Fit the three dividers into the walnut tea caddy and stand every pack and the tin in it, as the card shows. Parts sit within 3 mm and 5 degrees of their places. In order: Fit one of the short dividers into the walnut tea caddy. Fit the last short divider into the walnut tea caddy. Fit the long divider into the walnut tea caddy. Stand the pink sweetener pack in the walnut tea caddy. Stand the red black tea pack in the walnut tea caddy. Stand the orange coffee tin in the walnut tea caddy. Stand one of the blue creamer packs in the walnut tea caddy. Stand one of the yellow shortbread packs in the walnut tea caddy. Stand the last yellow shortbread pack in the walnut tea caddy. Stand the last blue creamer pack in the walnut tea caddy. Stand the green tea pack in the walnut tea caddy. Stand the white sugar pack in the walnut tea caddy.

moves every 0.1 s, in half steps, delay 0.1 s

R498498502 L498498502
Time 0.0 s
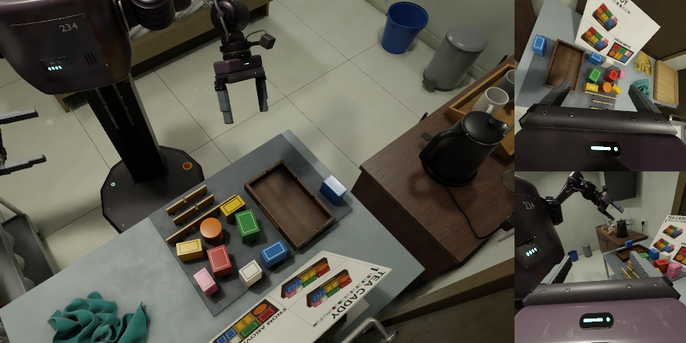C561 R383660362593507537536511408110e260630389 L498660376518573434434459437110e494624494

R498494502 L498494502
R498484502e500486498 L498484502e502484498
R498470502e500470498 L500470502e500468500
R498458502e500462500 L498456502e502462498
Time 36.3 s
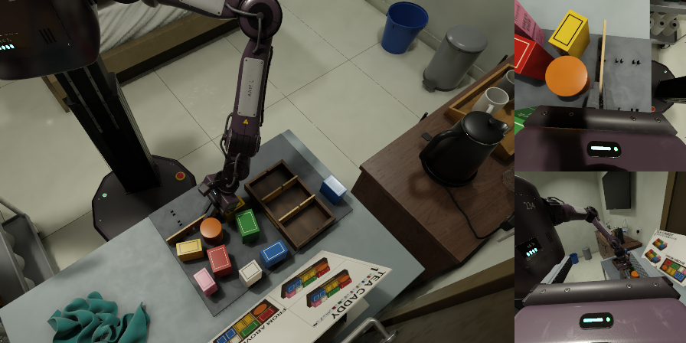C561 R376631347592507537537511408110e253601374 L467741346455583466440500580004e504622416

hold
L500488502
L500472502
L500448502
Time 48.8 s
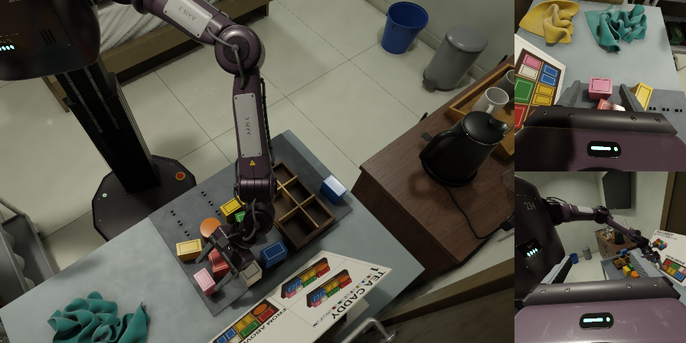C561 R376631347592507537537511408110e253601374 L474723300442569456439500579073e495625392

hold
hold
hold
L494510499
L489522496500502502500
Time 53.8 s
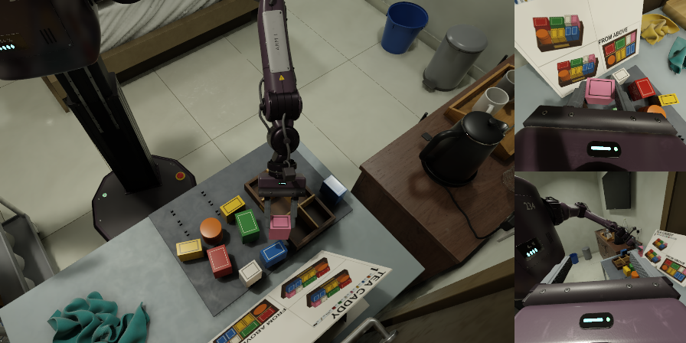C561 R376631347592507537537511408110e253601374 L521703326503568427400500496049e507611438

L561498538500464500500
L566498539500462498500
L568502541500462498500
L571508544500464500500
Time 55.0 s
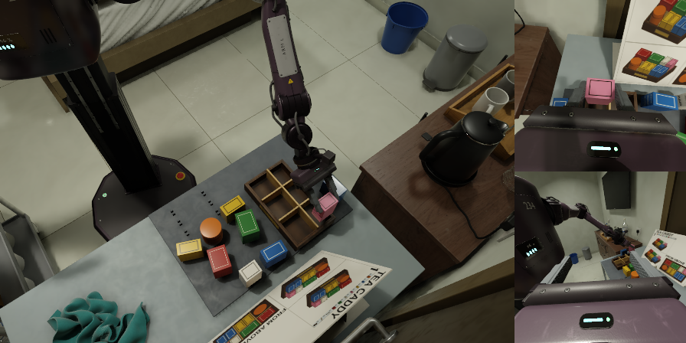C561 R377631347592507537536511408110e253601374 L553715345544568442421500439049e506613437

hold
hold
hold
L496498499
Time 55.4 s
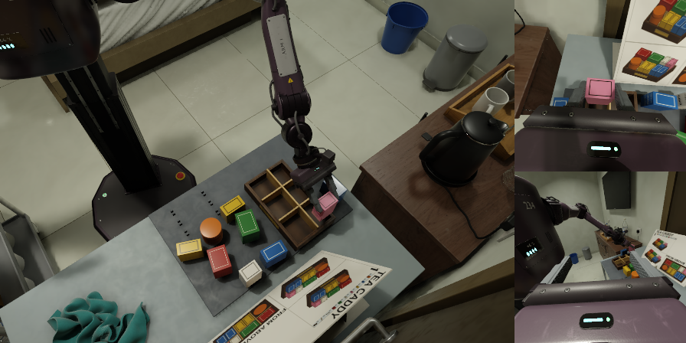C561 R376631347592507537537511408110e253601374 L553715346544568442420500439049e506613437

L496498499
hold
hold
L497506503
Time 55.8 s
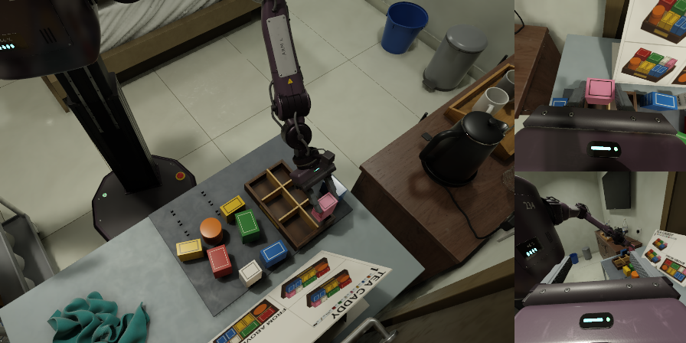C561 R376631347592507537537511408110e253601374 L553715345544568442420500439049e506613437

L497518503502498500500
L497530503
L498536500500500500500
L498538498
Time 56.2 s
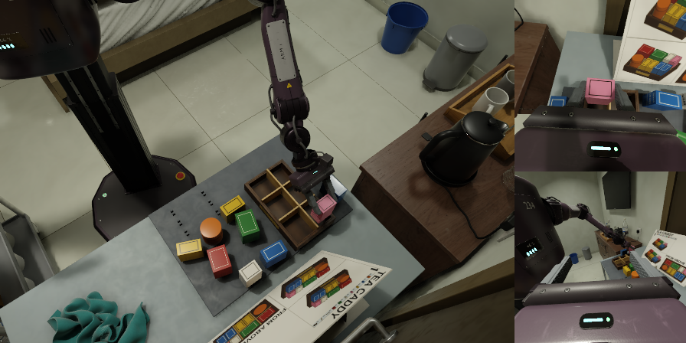C561 R376631347592507537536511408110e253601374 L553719345545569443421500439049e507615434

L500534498
L500528500
L498520502
L498512500
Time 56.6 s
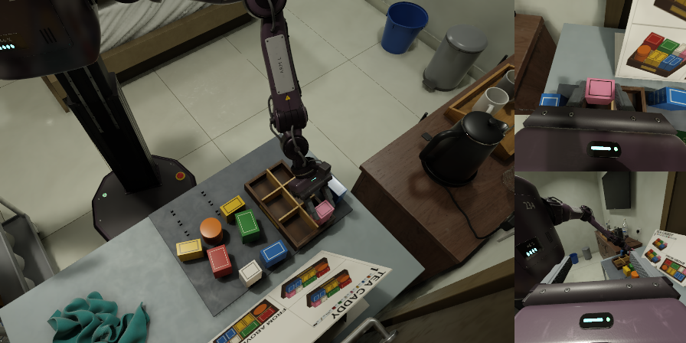C561 R377631347592507537536511408110e253601374 L553728345544569443421500439049e506619429

L498508502
hold
hold
hold
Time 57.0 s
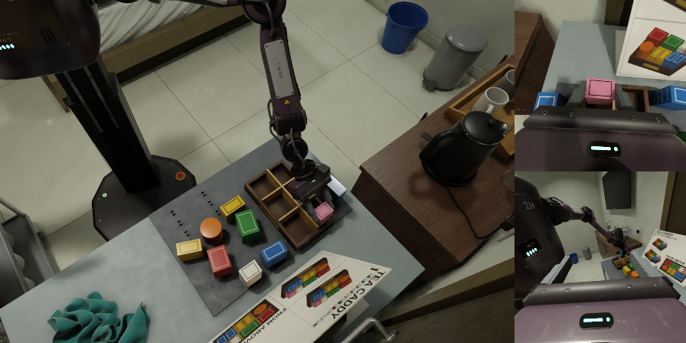C561 R376631347592507537537511408110e253601374 L553730345544569442421500439049e506620427

hold
hold
hold
hold
L498500502500500500523
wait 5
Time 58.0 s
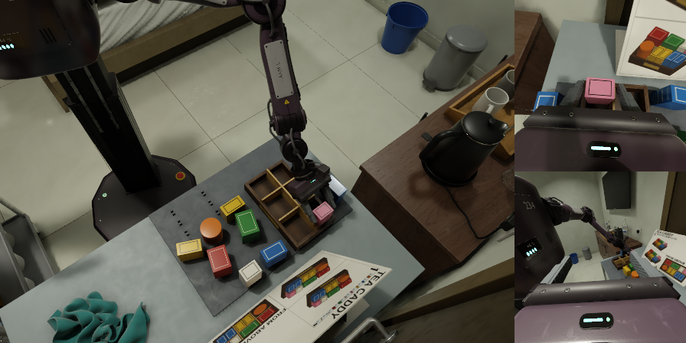C561 R376631347592507537537511408110e253601374 L553730345544569442421500439071e506621427

L498484500
L498462500
L485442497
L465428489500504500500
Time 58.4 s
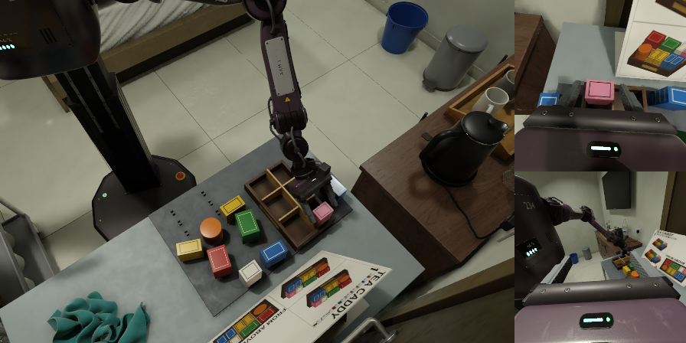C561 R377631347592507537537511408110e253601374 L553727345544569442421500439072e506619429

L438436478502508502500
L414464469502508502500
L400486462502510502500
L397496458502512502500
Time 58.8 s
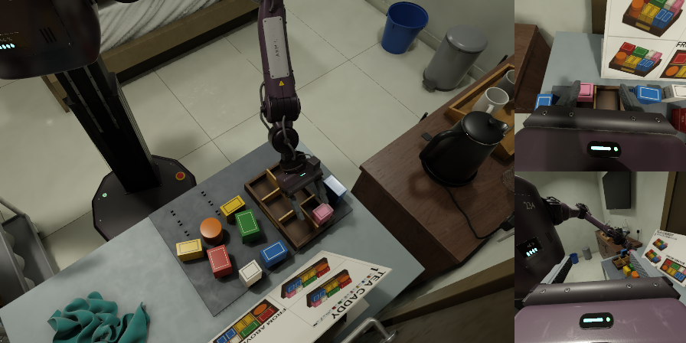C561 R376631347592507537537511408110e253601374 L541715340541570441418500443072e506613437

L396498461502512502500e502502469
L394500463502512502500e502500461
L398498462500512500500
L396498463500514502500
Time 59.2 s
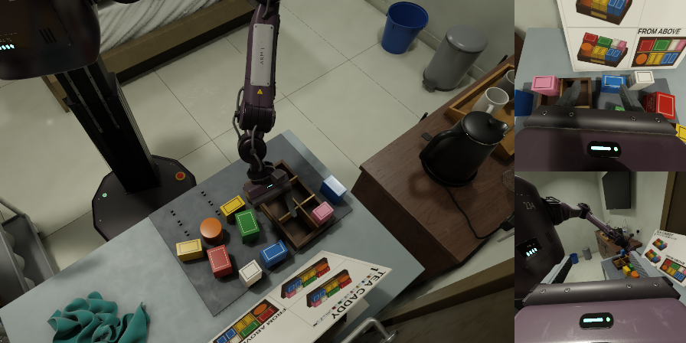C561 R376631347592507537537511408110e253601374 L518714331535571439413500450072e507614431

L396498463502514502500
L398500462502512502500
L400508462502510502500
L405522465502510502500
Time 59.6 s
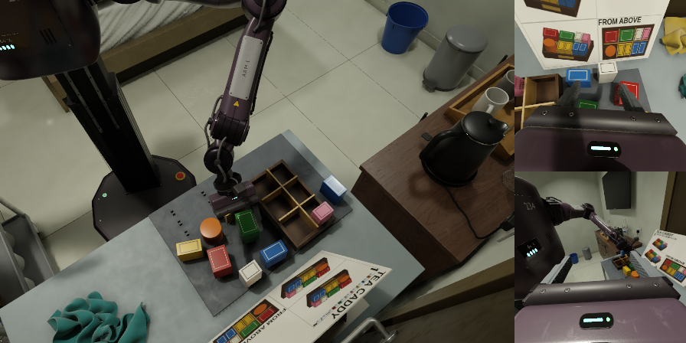C561 R376631347592507537537511408110e253601374 L495714322528572437409500459072e506617421

L425534473502508500500
L459540488500506500500
L485532499
L498514502
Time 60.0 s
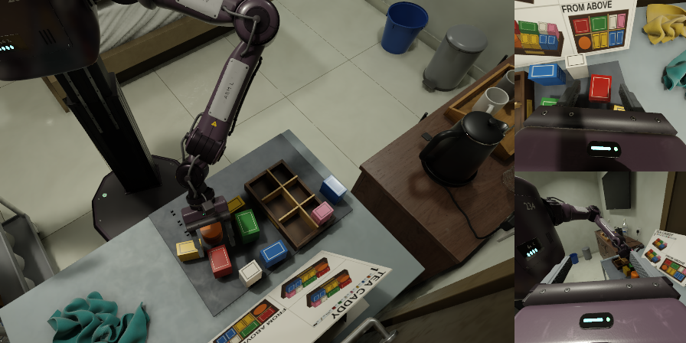C561 R376631347592507537536511408110e253601374 L479721315524573436406501465072e503622409

hold
hold
L498498502
L500506498
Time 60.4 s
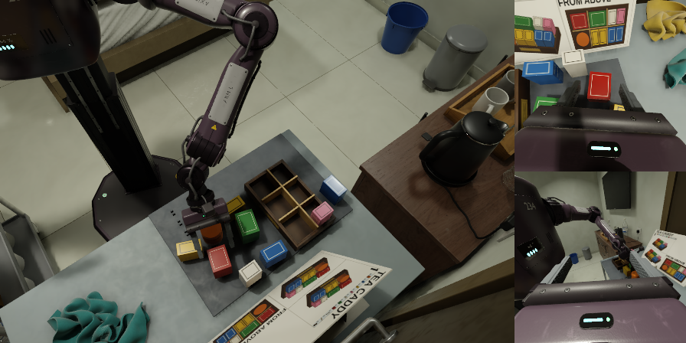C561 R376631347592507537537511408110e253601374 L479723315524573436406500465072e502623408

L503518493e492504481
L506530489
L507538484
L505536487
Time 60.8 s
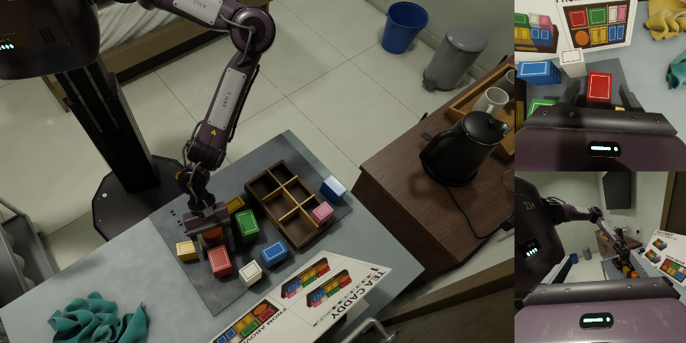C561 R376631347592507537537511408110e253601374 L480727314524573436406500465072e501625405

L504526491
L503514495
hold
hold
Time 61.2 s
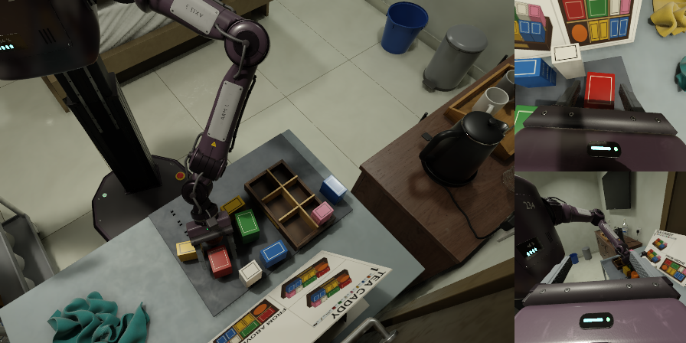C561 R376631347592507537536511408110e253601374 L481734311524573436406500465072e498628401

hold
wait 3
L502498502
hold
hold
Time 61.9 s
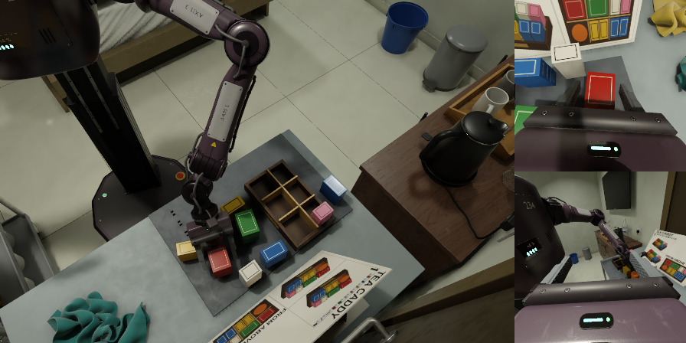C561 R376631347592507537537511408110e253601374 L481734311524573436406500465072e498628402

hold
L498498502500500500474
hold
hold
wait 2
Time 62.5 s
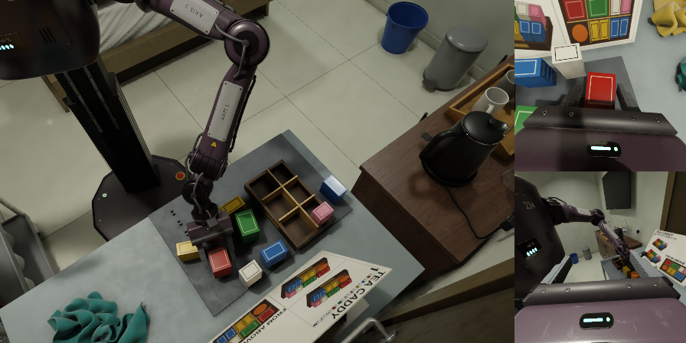C561 R376631347592507537537511408110e253601374 L481734311524573436406500465055e498628402

hold
L500490502
L500476502500500500496
L500450502
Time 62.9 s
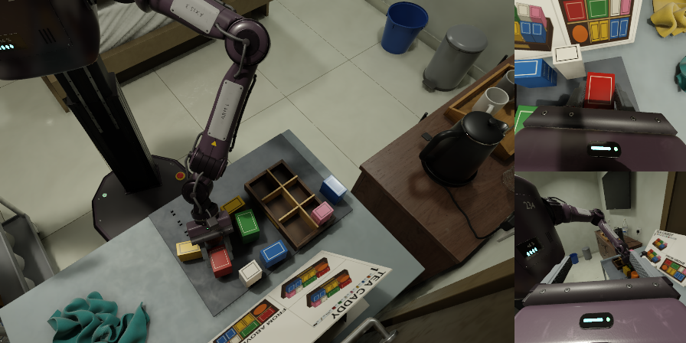C561 R376631347592507537537511408110e253601374 L481732311524573436406500465049e498628402

L500424502
L509414514
L524420538500496500500
L542442563500492500500
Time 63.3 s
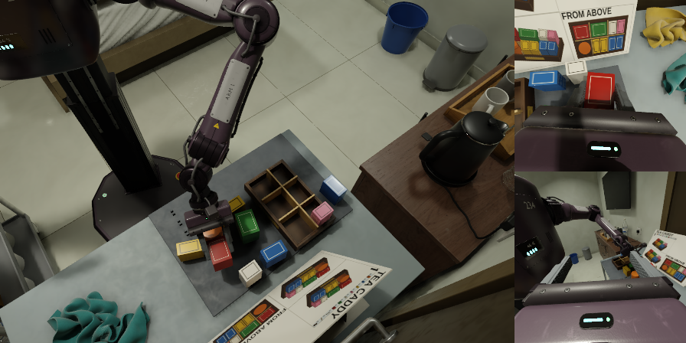C561 R376631347592507537537511408110e253600374 L483716313524573436406500465049e503621409

L554472583500490500500
L561494593500490500500
L563500593500488500500
L563500593500488500500
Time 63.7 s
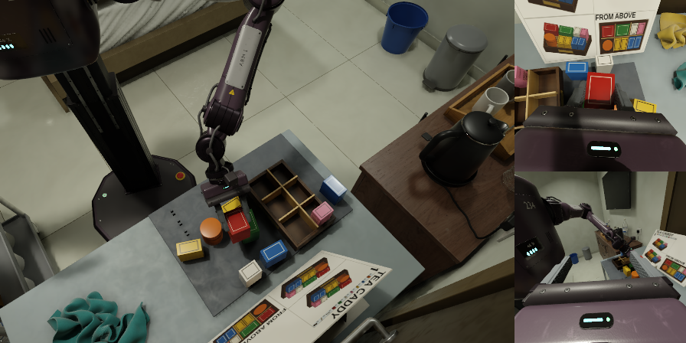C561 R376631347592507537537511408110e253601374 L495711331529573438409500458049e507615428

L561498593500488500500
L561498593500488500500
L561498595500486500500
L561500595500486500500
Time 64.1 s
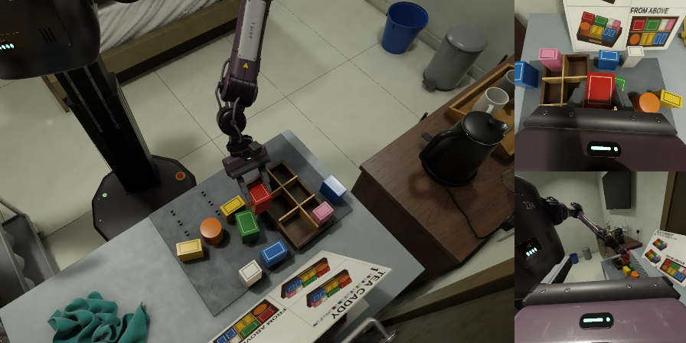C561 R376631347592507537537511408110e253601374 L508711352535573442414500449049e505610447

L561500593500488500500e476480569
L558504592500490500500e475484565
L557508588500490498500e476488550
L546518570500492498500e488490523
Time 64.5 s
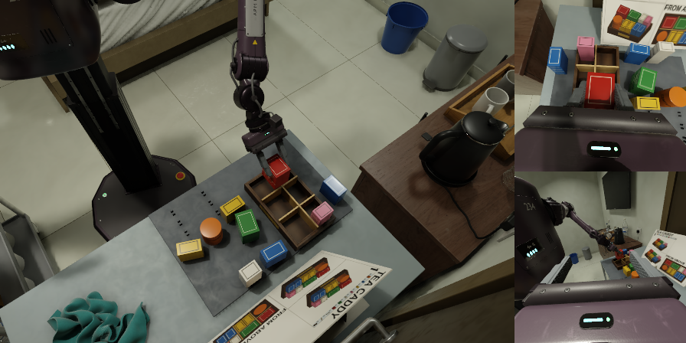C561 R376631347592507537537511408110e253601374 L522711373540574445419500442049e499605463

L525528540500496500500e504496491
L507526515500498500500
L501512504
hold
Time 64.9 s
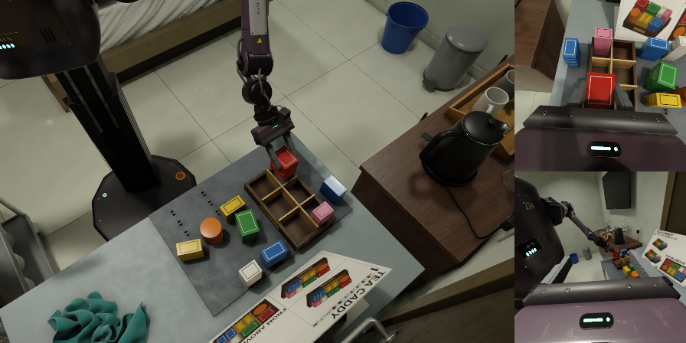C561 R377631347592507537536511408110e253601374 L527717380541573446421500439049e499604464

hold
hold
hold
hold
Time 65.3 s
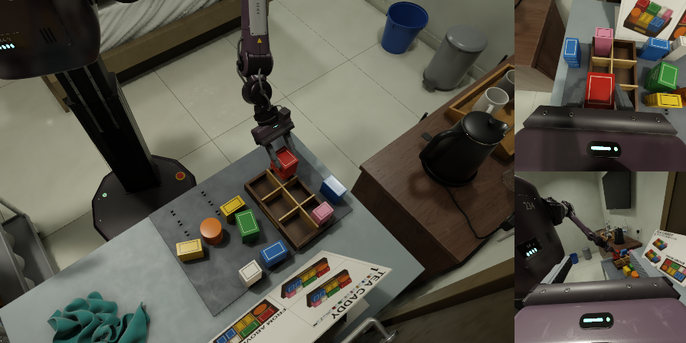C561 R376631347592507537537511408110e253601374 L527717381541573446421500439049e499604464

L496500499
hold
hold
hold
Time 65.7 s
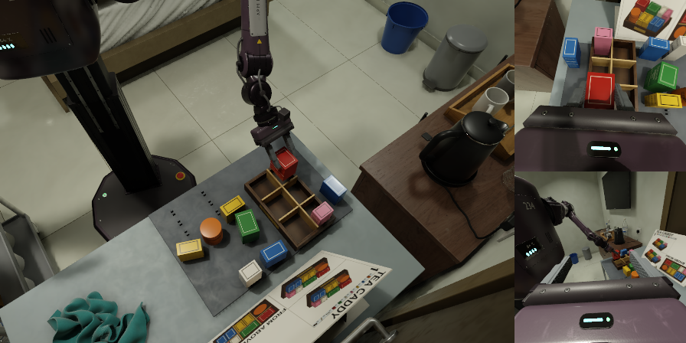C561 R376631347592507537537511408110e253601374 L527717380541573446421500439049e499604463

L498506502
L498518500500502500500
L498530498
L497538497
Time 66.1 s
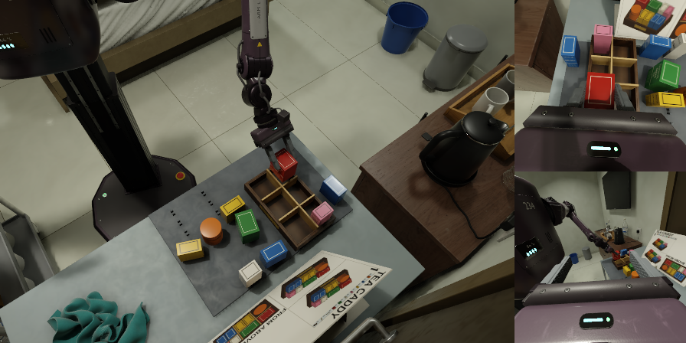C561 R376631347592507537537511408110e253601374 L526720380541573446420500440049e500605462

L498538498
L498536502
L499528504
L497522503
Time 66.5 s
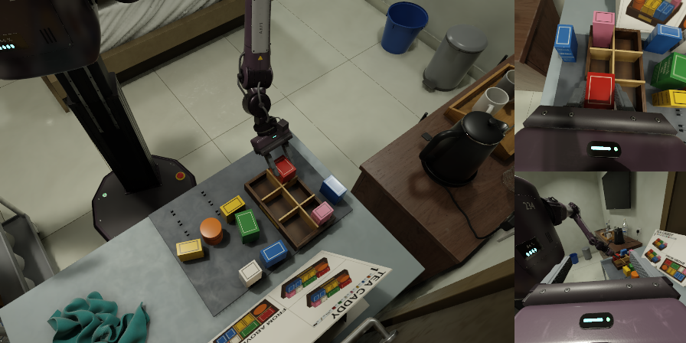C561 R376631347592507537536511408110e253601374 L526729380541573446420500440049e503609453

L497514503
L498508502
hold
hold
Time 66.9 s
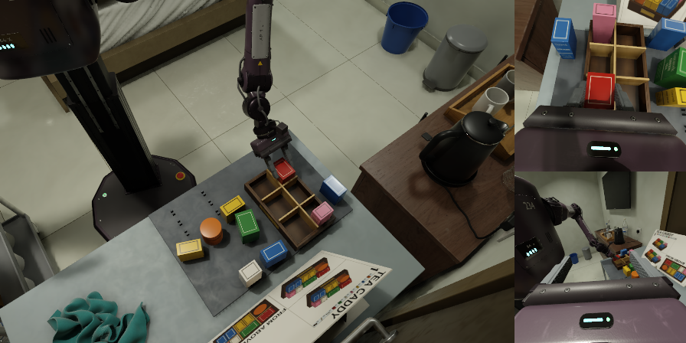C561 R376631347592507537537511408110e253601374 L526732380541573446420500440049e504611449

L500498502500500500532
hold
hold
hold
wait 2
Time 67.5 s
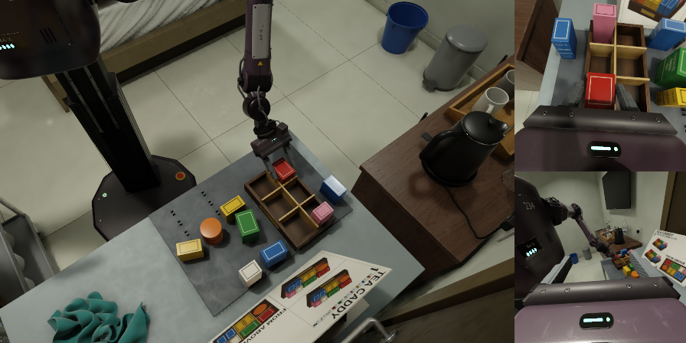C561 R376631347592507537537511408110e253601374 L526732380541573446420500440068e504611449

hold
hold
L496496501
L496478501
L496454499
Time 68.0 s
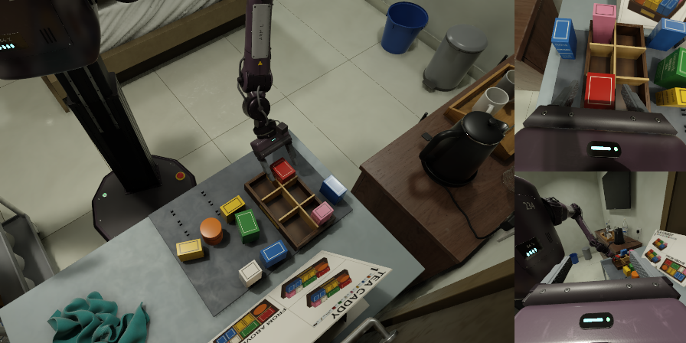C561 R376631347592507537537511408110e253601374 L526731380541574446420500440081e504611450

L477438487500502500500
L455434469500506500500
L434454451500508500500
L420482439500510500500
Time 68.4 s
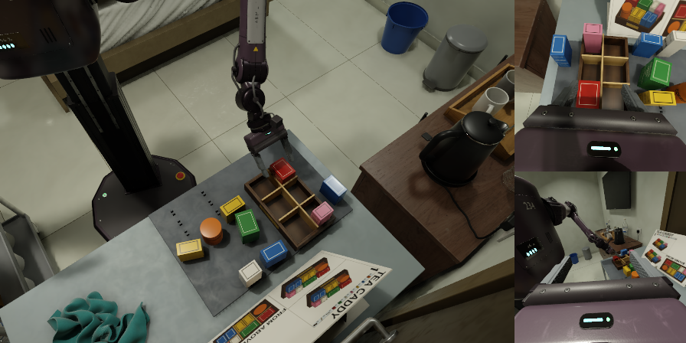C561 R376631347592507537537511408110e253601374 L520718375540573445419500442081e501606459

L412496433502512502500
L412498433502512502500
L413498435500512502500
L413498437500512500500
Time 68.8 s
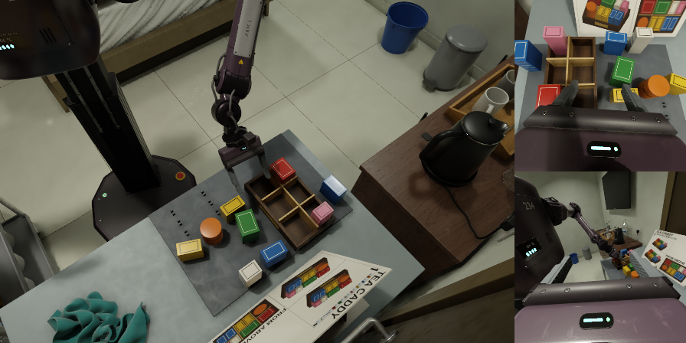C561 R376631347592507537537511408110e253601374 L501717359534574442414500449081e504610451

L413498439500512500500
L413500437500512502500
L415506436502510502500
L422512441502508500500
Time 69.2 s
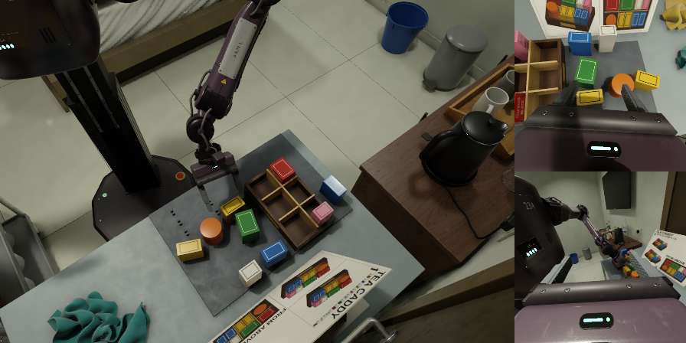C561 R376631347592507537536511408110e253601374 L482718345528575440410500457081e506616436

L447522460500506500500
L472530483500506500500
L489520498
hold
